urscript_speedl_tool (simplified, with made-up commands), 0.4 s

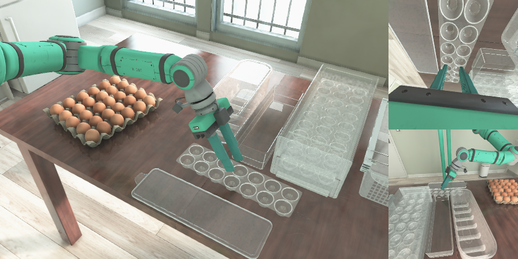R 109 648 625, 44 85 -30, 56 0 83, 38. Camera 726, 0 65 76, 100 0 0

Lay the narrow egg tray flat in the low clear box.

speedl(in_tool([0.021, -0.002, 0.081, 0.00, 0.00, 0.00]), a=5)
rq_move(180)
